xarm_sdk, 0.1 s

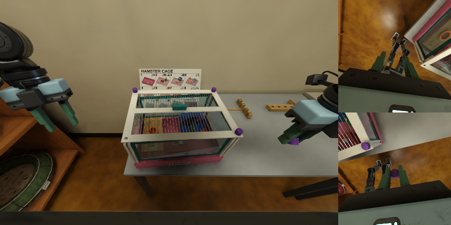R 342 -330 1086, 2 0 -100, 0 -100 0, 21. L 388 315 1094, -25 -10 -96, 40 -92 -1, 48. Base. Head 0 45. Camera 176 0 1355, 71 0 -71, 0 -100 0
right.set_servo_cartesian([342.2, -330.1, 1085.9, -179.8, -1.1, 0.2])
right.set_gripper_position(166)
left.set_servo_cartesian([388.0, 315.0, 1094.4, -179.7, 15.5, 23.9])
left.set_gripper_position(369)
base.move(0.0, 0.0, 0.0)
head.move(0.0, 45.1)

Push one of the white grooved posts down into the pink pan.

right.set_servo_cartesian([342.2, -330.1, 1086.0, -179.8, -1.1, 0.2])
right.set_gripper_position(1)
left.set_servo_cartesian([415.6, 306.7, 1076.5, -179.9, 20.4, 31.8])
base.move(0.1, -0.1, 0.0)
head.move(-0.1, 45.1)
